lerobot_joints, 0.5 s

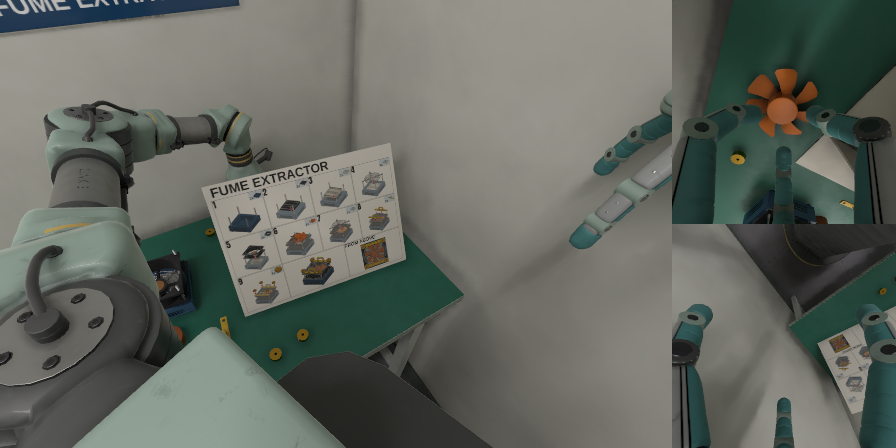R joints 117 20 -85 92 -109 128 120, 449 -56 433, 0 0 -100, 0 100 0, 142, tips 0 -82 147, 71 41 147, -71 41 147. L joints 84 73 -106 70 -108 81 -83, 432 610 73, 0 0 -100, 57 -82 0, 50, tips 0 33 146, 29 -16 147, -28 -17 146. Torso joints 388. Base. Head 38 46. Camera 89 52 644, 54 43 -72, 62 -79 0
{"right_j1.pos": 117.3, "right_j2.pos": 19.9, "right_j3.pos": -85.1, "right_j4.pos": 91.9, "right_j5.pos": -109.3, "right_j6.pos": 128.4, "right_j7.pos": 120.3, "right_grip.pos": 100, "right_thumb_x.pos": 0.0, "right_thumb_y.pos": -81.8, "right_thumb_z.pos": 146.7, "right_index_x.pos": 70.7, "right_index_y.pos": 40.8, "right_index_z.pos": 146.7, "right_middle_x.pos": -70.7, "right_middle_y.pos": 40.8, "right_middle_z.pos": 146.7, "left_j1.pos": 83.5, "left_j2.pos": 73.3, "left_j3.pos": -105.7, "left_j4.pos": 69.8, "left_j5.pos": -107.5, "left_j6.pos": 81.3, "left_j7.pos": -82.8, "left_grip.pos": 35, "left_thumb_x.pos": 0.0, "left_thumb_y.pos": 33.1, "left_thumb_z.pos": 146.5, "left_index_x.pos": 29.1, "left_index_y.pos": -16.4, "left_index_z.pos": 146.7, "left_middle_x.pos": -28.4, "left_middle_y.pos": -16.8, "left_middle_z.pos": 146.2, "t1.pos": 388.4, "forward.pos": 0.0, "left.pos": 0.0, "turn_left.pos": 0.0, "pan.pos": 38.0, "tilt.pos": 46.1}

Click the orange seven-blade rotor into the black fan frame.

{"right_j1.pos": 117.3, "right_j2.pos": 19.9, "right_j3.pos": -85.1, "right_j4.pos": 91.9, "right_j5.pos": -109.3, "right_j6.pos": 128.4, "right_j7.pos": 120.3, "right_grip.pos": 100, "right_thumb_x.pos": 0.0, "right_thumb_y.pos": -81.8, "right_thumb_z.pos": 146.7, "right_index_x.pos": 70.7, "right_index_y.pos": 40.8, "right_index_z.pos": 146.8, "right_middle_x.pos": -70.7, "right_middle_y.pos": 40.8, "right_middle_z.pos": 146.8, "left_j1.pos": 76.2, "left_j2.pos": 71.5, "left_j3.pos": -104.6, "left_j4.pos": 66.5, "left_j5.pos": -102.9, "left_j6.pos": 73.2, "left_j7.pos": -83.9, "left_grip.pos": 36, "left_thumb_x.pos": 0.0, "left_thumb_y.pos": 32.5, "left_thumb_z.pos": 146.3, "left_index_x.pos": 29.4, "left_index_y.pos": -15.9, "left_index_z.pos": 146.6, "left_middle_x.pos": -28.7, "left_middle_y.pos": -16.2, "left_middle_z.pos": 146.1, "t1.pos": 388.4, "forward.pos": 0.0, "left.pos": 0.0, "turn_left.pos": 0.0, "pan.pos": 38.0, "tilt.pos": 46.1}
